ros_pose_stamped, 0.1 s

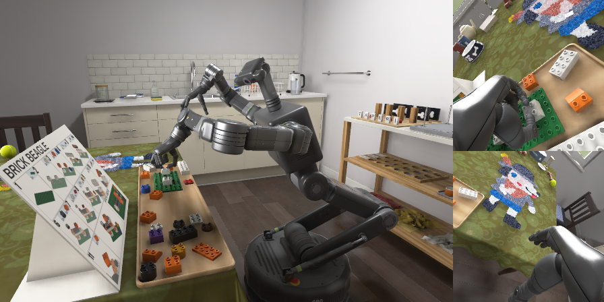R 474 -244 206, 0 0 -100, 100 0 0, 96, tips 15 -12 123, 21 106 124, 4 106 125, -13 107 122, -28 104 102. L 609 113 36, -1 0 -100, -99 -13 0, 8, tips 17 -30 107, 18 -62 108, 6 -45 63, -10 -42 56, -22 -42 51. Base. Camera 507 1195 403, -13 -96 -27, -99 14 -2
right_pose: {position: {x: 0.4737, y: -0.2436, z: 0.2061}, orientation: {x: -0.708, y: -0.707, z: 0.001, w: 0.001}}
right_gripper: {position: 0.0960}
right_thumb: {thumb_x: 0.0150, thumb_y: -0.0120, thumb_z: 0.1231}
right_index: {index_x: 0.0211, index_y: 0.1057, index_z: 0.1242}
right_middle: {middle_x: 0.0040, middle_y: 0.1063, middle_z: 0.1253}
right_ring: {ring_x: -0.0125, ring_y: 0.1067, ring_z: 0.1216}
right_little: {little_x: -0.0281, little_y: 0.1044, little_z: 0.1022}
left_pose: {position: {x: 0.6095, y: 0.1133, z: 0.0360}, orientation: {x: 0.752, y: -0.659, z: -0.003, w: 0.000}}
left_gripper: {position: 0.0079}
left_thumb: {thumb_x: 0.0173, thumb_y: -0.0303, thumb_z: 0.1069}
left_index: {index_x: 0.0183, index_y: -0.0617, index_z: 0.1080}
left_middle: {middle_x: 0.0065, middle_y: -0.0448, middle_z: 0.0627}
left_ring: {ring_x: -0.0104, ring_y: -0.0422, ring_z: 0.0563}
left_little: {little_x: -0.0220, little_y: -0.0423, little_z: 0.0512}
base: {forward: 0.0000, left: 0.0000, turn_left: 0.000}

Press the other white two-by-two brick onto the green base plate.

right_pose: {position: {x: 0.4737, y: -0.2438, z: 0.2060}, orientation: {x: -0.708, y: -0.707, z: 0.002, w: 0.001}}
left_pose: {position: {x: 0.6092, y: 0.1126, z: 0.0337}, orientation: {x: 0.752, y: -0.659, z: -0.003, w: 0.000}}
left_gripper: {position: 0.0000}
left_thumb: {thumb_x: 0.0181, thumb_y: -0.0375, thumb_z: 0.1028}
left_index: {index_x: 0.0199, index_y: -0.0521, index_z: 0.1032}
left_middle: {middle_x: 0.0065, middle_y: -0.0449, middle_z: 0.0627}
left_ring: {ring_x: -0.0107, ring_y: -0.0424, ring_z: 0.0562}
left_little: {little_x: -0.0215, little_y: -0.0419, little_z: 0.0513}
